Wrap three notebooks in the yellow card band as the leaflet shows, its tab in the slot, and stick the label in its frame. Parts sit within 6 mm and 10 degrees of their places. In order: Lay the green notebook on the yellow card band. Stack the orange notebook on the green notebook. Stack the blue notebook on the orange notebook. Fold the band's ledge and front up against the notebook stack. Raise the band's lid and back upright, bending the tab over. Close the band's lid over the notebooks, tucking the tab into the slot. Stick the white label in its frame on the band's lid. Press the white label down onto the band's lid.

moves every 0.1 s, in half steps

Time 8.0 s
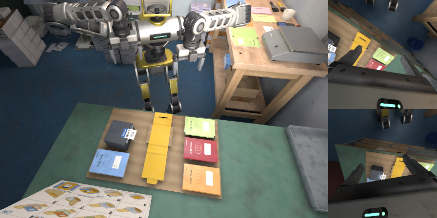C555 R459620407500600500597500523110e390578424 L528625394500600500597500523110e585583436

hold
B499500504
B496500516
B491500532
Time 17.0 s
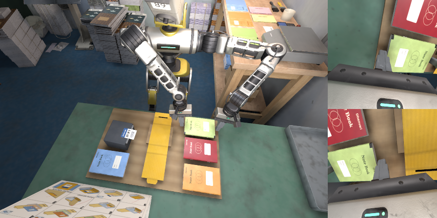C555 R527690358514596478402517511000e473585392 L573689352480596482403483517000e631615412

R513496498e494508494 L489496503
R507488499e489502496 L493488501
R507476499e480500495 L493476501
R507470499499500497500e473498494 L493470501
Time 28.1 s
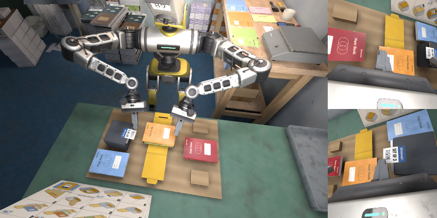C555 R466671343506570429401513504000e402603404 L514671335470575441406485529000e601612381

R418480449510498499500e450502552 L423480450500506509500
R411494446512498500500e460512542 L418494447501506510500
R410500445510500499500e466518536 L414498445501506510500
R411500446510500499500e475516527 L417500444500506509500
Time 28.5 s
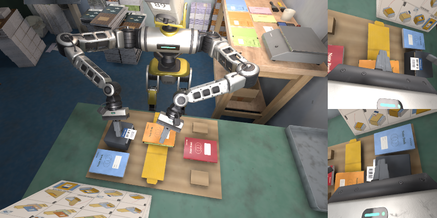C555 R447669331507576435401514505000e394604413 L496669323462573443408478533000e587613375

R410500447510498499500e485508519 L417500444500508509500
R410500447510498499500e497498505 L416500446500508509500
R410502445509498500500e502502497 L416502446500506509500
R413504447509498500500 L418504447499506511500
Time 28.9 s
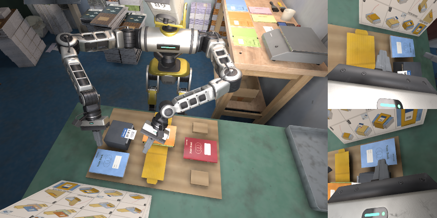C555 R427670320509580441401514504000e392605415 L478669312455571446412472537000e570616371

R418512449510500499500 L421512449500506509500
R432524457507500499500 L435526457501506507500
R447536468507498499500 L451538465499504506500
R465538480 L470542476
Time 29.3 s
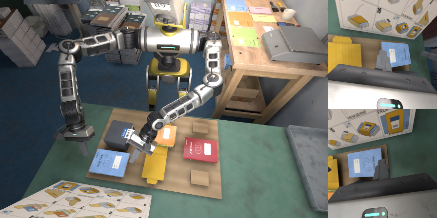C555 R413675312510583446401515505000e394610411 L465675304449568448415468541000e554624371

R483530490 L484534488499502502500
R493516496 L495520497
hold
L500502500
hold
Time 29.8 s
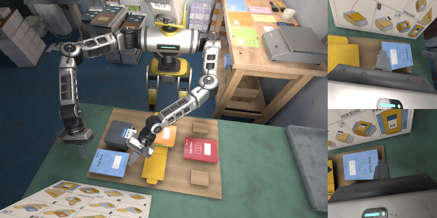C555 R412678311510583446401515505000e395613409 L464679303449568448415467541000e550628372

hold
R502510501 L500508500
R503520502 L497520501
R506536501 L495534502
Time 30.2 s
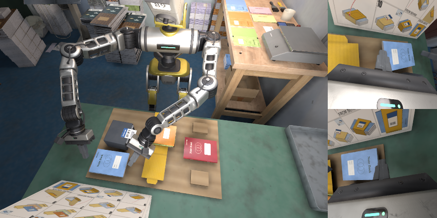C555 R412681311510583446401515505000e395614409 L463682303449568448415467541000e550629373

R507542499 L492542502
R510540499 L490540501
R513530498 L485530503
R514516499 L485516503
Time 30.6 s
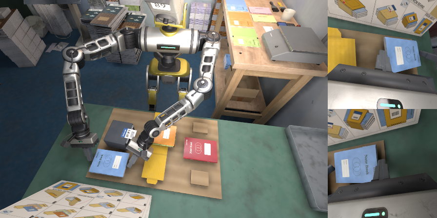C555 R415689311510583446401515505000e397617407 L461689304449568448415467541000e546633374

R514504499 L485506503
R512492500 L490494501
R509484500 L492484502
R508468498500500500500 L492468502
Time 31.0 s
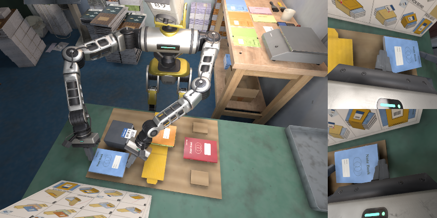C555 R416687311509584446401514505000e397616407 L460687303449568447414468541000e544633375

R508456498 L491454504
R507448499 L493446505
R507444499e498470508 L493444505
R508446498e500474504 L494446503
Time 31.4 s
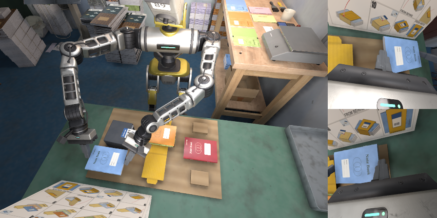C555 R416678311508584446401514506000e396611408 L460678303450568447414468541000e546628373

R508450498 L494450503
R507464499 L493464505
R507474499 L491474504
hold
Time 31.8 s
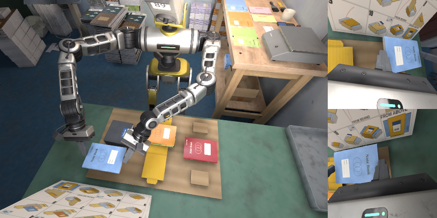C555 R416670311508584446401514506000e396608409 L460671303450568447414468541000e547624373

L494492503
hold
hold
hold
R521496507 L505498512
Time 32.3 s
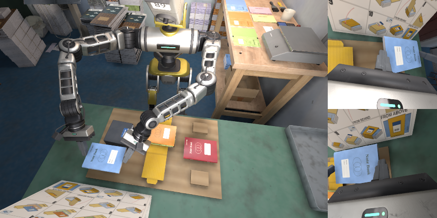C555 R416670311508584446401514506000e396608409 L460670303450568447414468541000e547624373

R536496518 L520498521
R559496531 L542496535e570478489
R575498542 L560496548
R587498549 L573496555
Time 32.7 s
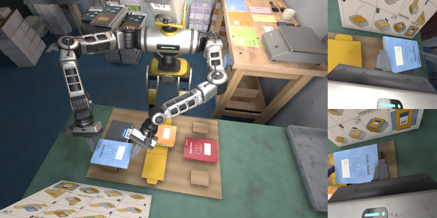C555 R425670316508584446401514506000e395606411 L469670309450568447414468541000e560620371

R592496552e506474501 L578498558501502503500
R593498555 L580500558
R595498556 L580500558
R595500556 L580498558
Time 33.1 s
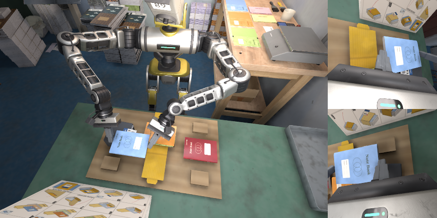C555 R441670326508584446401513506000e396601411 L485670319449568447414468540000e582618373

R596498554 L580496558e588492531
R593496555499496497500 L580498558e589494538
R591498554 L578500558e581498543
R584504550e535490471 L571504554e574502544
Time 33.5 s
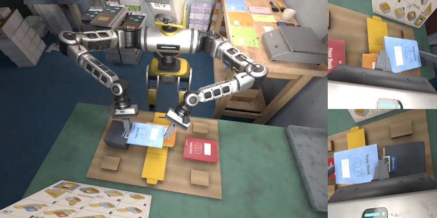C555 R462670339509584446401514505000e401599406 L506670332449568447414468540000e601617381

R575510542 L560508545501500503500e563506542
R556518531 L542518535
R540530523 L525530525
R525534512 L512536516
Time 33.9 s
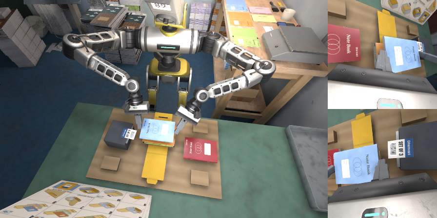C555 R473674345509584446401513505000e407599400 L517674339450568446414468540000e612620388

R517536507 L504538509
R511534504 L498534508
R511528501 L495526504
R509518500 L494516503
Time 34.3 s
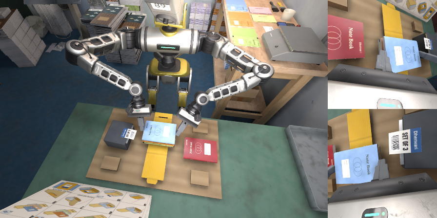C555 R474681346509584446401514505000e409604398 L518681340450568447414468540000e612625389

R507510499 L494508503
hold
hold
R503502499 L496502503
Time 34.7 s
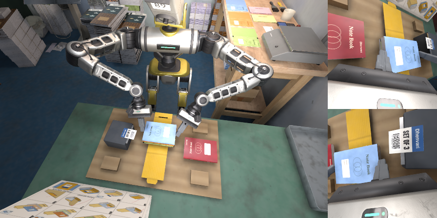C555 R475683346509584446401514505000e409605397 L518683340450568447414468540000e612625389

R500500500 L499502502
R495500502e498494503 L505502503
R492500502501498498500 L511502504502502501500
R493494501507498495500 L515500513508502502500
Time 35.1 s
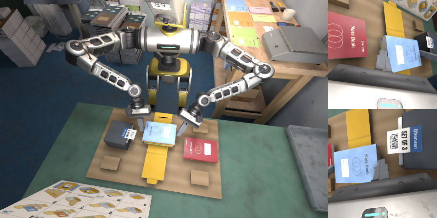C555 R473683347511584447401515504000e408604398 L520683340448568448415466540000e614625390

R497488501512498491500 L517500528516504504500e519476515
R504478500519498486500 L515500547524504507500e521474519
R511472501525496480500 L512500564531506510510e526478524
R520474497528494474500e492490509 L508502571535506511507e521478523
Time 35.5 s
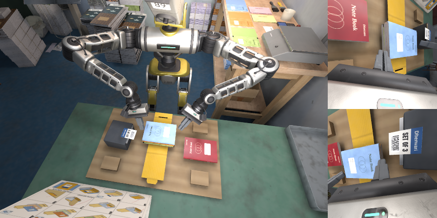C555 R475678347523589460404527505000e405601401 L523683351443573463419454536010e618621394

R527484497530494475500e498508499 L503504573535506511512e515482518
R535488495530494475500 L489504569538506510500
R539494497530494475500 L475506564537508512522
R540502495529496477500 L468510558537508512500
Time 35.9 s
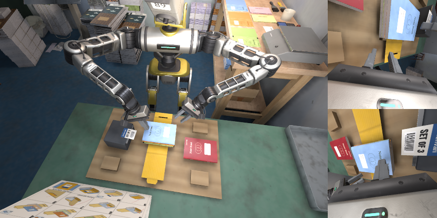C555 R482676345540589481410543509000e406605400 L520684366436575487424440525034e620618396

R540506495527496481500 L464512551538506510513
R532506495519496486500 L466512540534506510500
R520506497510498490500 L470512529529506509503
R509504500 L480510516521504507500
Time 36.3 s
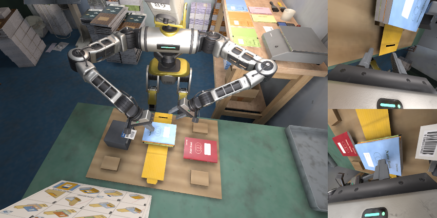C555 R488677344549587492414550512000e409611396 L513687373431572507429431513050e616622392

R503500499501500498500 L487506507514502503500
R500500500 L495504502
L497502501502500501500
hold
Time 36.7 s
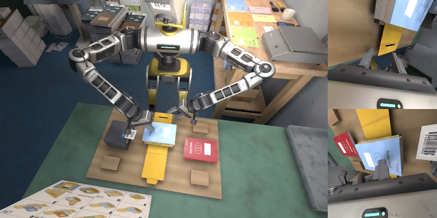C555 R488677344549587493414550512000e409612396 L512688374430571510430429510050e615624391

hold
R500506500 L496500500
R500512500 L487500502
R500516500 L480500503
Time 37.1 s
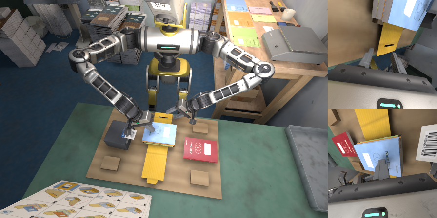C555 R488679344549587493414550512000e409612395 L510688374430571510430429510050e614624390

R500518500 L476496502
R500514500 L478484499
L482472492
L486462483
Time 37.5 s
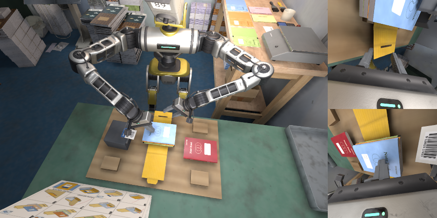C555 R488680344550587492414550512000e409613395 L507684374430571510430430510051e611622387

L489458475
L490458469
L487460465
L486462464
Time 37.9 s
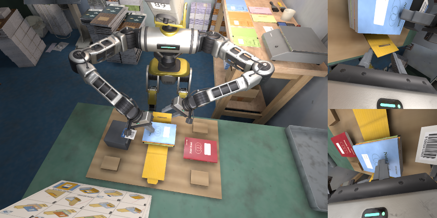C555 R488680344550586492414550512000e409613395 L505676368430571510430430510051e609620386

L487464465
L490468465
L493476464
L495488460
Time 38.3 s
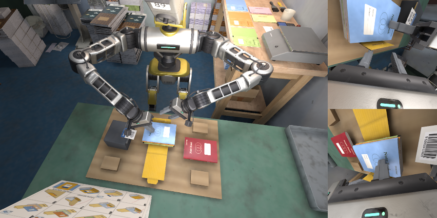C555 R488680344550586492414550512000e409613395 L502669360430571510430429510050e606618384

L495498460e484500488
L496508466e484502488
L497514473
R501512503 L497516480
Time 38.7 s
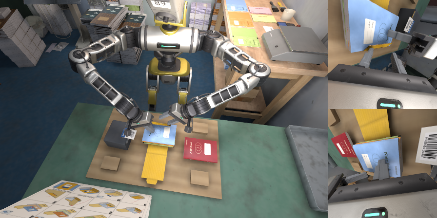C555 R488680344550586492414550512000e410612395 L502671354430571511430429510050e603619382

L498516487
L499516497
L501514507
L503512520
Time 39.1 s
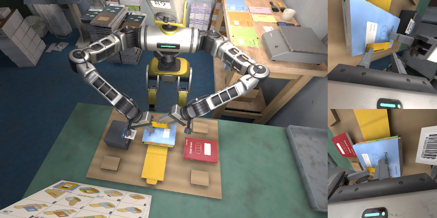C555 R488680344550586492415550512000e409612395 L502673354430571510430429510050e603620382

L503510527
L504510530
L504510530
L502514529
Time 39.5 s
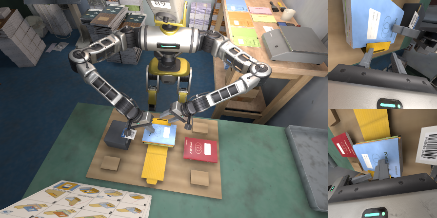C555 R488680344550586492415550512000e409612395 L502674360430571510430429510050e605620383

L502516524
L503520520
L502522517
L500520509
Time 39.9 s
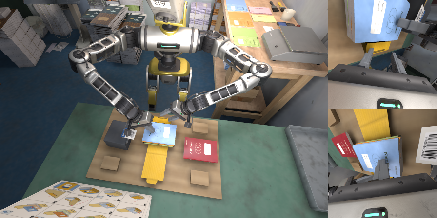C555 R488680344550586492415550512000e409612395 L503677364430571510430429510050e606620384

hold
L500498500
L499486497
L498474495
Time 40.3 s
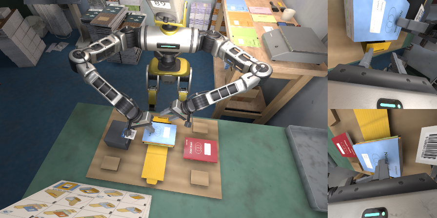C555 R488680344550586492415551512000e409612395 L503675364430571510430429510050e607620384

L498464487
L500458479
L500458475
L504466477
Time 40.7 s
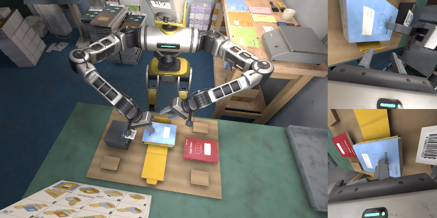C555 R488680344550586492415551512000e409612395 L503668360430571510430429510050e606617384

L507478483
L506488490
hold
hold
hold
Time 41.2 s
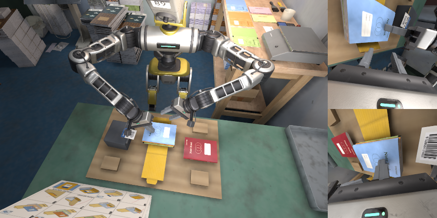C555 R488680344550586492415551512000e409612395 L504664358430571510430429510050e606616384

hold
hold
L501502498
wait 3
L503502483500496500500
L507502463501492498500
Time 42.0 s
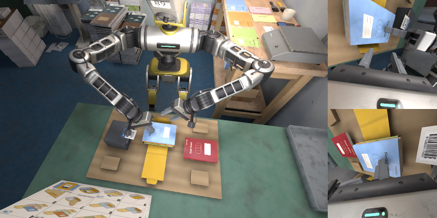C555 R488680344550586492415551512000e409612395 L504665355430571509430429509050e606616384

L510506432501488498500
L510512409501484498500
L507522394499480497500
L503526389499478497496
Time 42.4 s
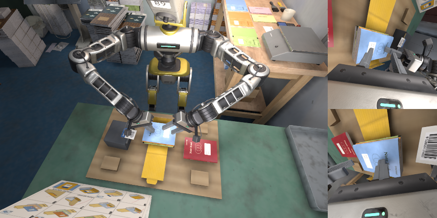C555 R488680344550586492415551512000e409612395 L506668336431572500428431500050e601619381

L502530386498478499500
L501532388498478499500
L499536396499480497500
L494540405499482497500
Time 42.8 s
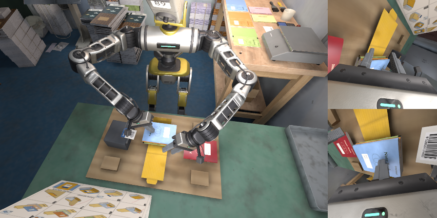C555 R488680344550586492415551512000e409612395 L506675313432573490428431489046e589623375

L490548419498484499500
L488552431498486499497
L487550449498490499497
L487542465500492500500
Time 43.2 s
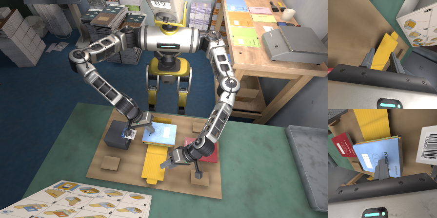C555 R488680344550586492415551512000e409612395 L503684301433573485429432484043e573631372

L493532480
L496518491
L497510496
hold
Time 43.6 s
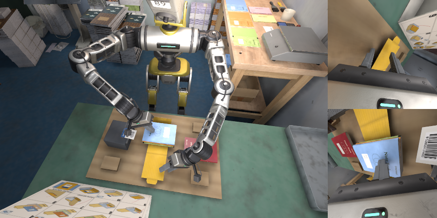C555 R488680344550586492415551512000e409612395 L502688299433573484429431482043e568633372

L500502500
hold
hold
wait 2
L497500498
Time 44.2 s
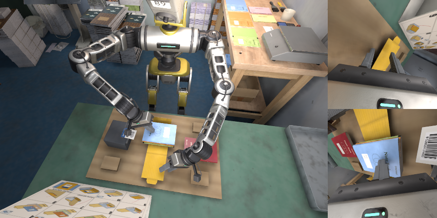C555 R488680344550586492415551512000e409612395 L502688299433573484429431482043e568633372

L489500499
L482500499498502499500
L478500499498504499500
L478494499495510497500
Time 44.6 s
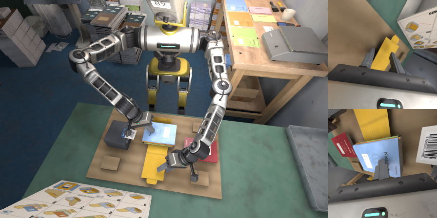C555 R488680344550586492415551512000e409612395 L499688299434573484429432484043e565633372

L478488502490516497500
L482478504486526497500
L486474508483532497500
L491468511480534498497
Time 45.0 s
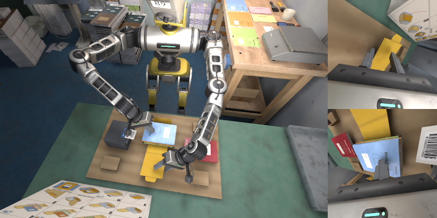C555 R488680344550586492415550512000e409612395 L496685299433573487426433500044e560632372

L495468513480536498500
L497466514480536498500
L500466516482536499500
L504466518482536499500
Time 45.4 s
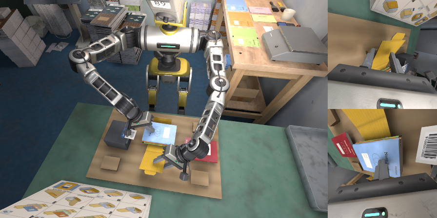C555 R488680344550586492415550512000e409612395 L495677303432573496430436532041e561629371

L505468519480534498495
L507470520479534500500
L506470522481534501500
L506470522479534500500
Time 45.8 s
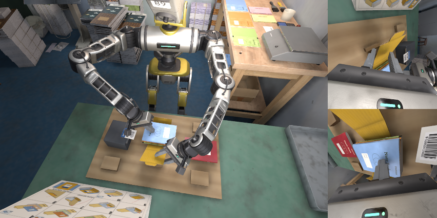C555 R488680344550586492415550512000e409612395 L497670307432573502441443557036e566626371

L507472525478534502494
L509476525478534502500
L510476526478532502497
L510476526478532502500
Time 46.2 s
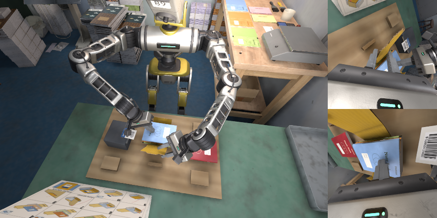C555 R488680344550586492415551512000e409612395 L499664313432573507458454579027e572623371

L510478526476532502496
L509480525476532502500e533486507
L510480526476530502497
L508482527476530502500
